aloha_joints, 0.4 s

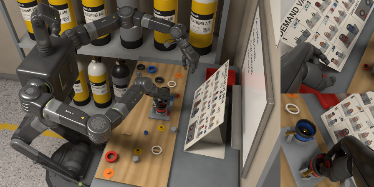R joints 83 14 -82 84 57 -64 38, 548 68 911, 0 0 -100, 81 59 0, 8, tips 15 30 125, 15 63 127, 7 44 71, -10 40 64, -21 39 57. L joints 104 40 -105 59 114 -52 -22, 661 275 985, 0 1 -100, -82 57 0, 19, tips 15 -23 125, 15 -70 126, 6 -44 74, -10 -40 66, -21 -39 60. Torso joints 269. Base. Camera 735 -979 2049, -19 68 -70, 97 23 -5
[1.822, 0.697, -1.835, 1.033, 1.984, -0.916, -0.376, 0.20, 0.015, -0.023, 0.125, 0.015, -0.070, 0.126, 0.006, -0.044, 0.074, -0.010, -0.040, 0.066, -0.021, -0.039, 0.060, 1.444, 0.241, -1.434, 1.471, 1.003, -1.112, 0.660, 0.08, 0.015, 0.030, 0.125, 0.015, 0.063, 0.127, 0.007, 0.044, 0.071, -0.010, 0.040, 0.064, -0.021, 0.039, 0.057, 0.269, 0.000, 0.000, 0.000]

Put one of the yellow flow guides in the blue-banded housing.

[1.906, 0.666, -1.941, 1.229, 1.923, -0.823, -0.147, 0.20, 0.015, -0.023, 0.125, 0.015, -0.070, 0.126, 0.006, -0.044, 0.074, -0.010, -0.040, 0.066, -0.021, -0.039, 0.059, 1.471, 0.411, -1.398, 1.650, 1.059, -1.157, 0.648, 0.07, 0.015, 0.031, 0.125, 0.015, 0.062, 0.126, 0.007, 0.044, 0.073, -0.010, 0.040, 0.066, -0.021, 0.039, 0.059, 0.268, 0.000, 0.000, 0.000]
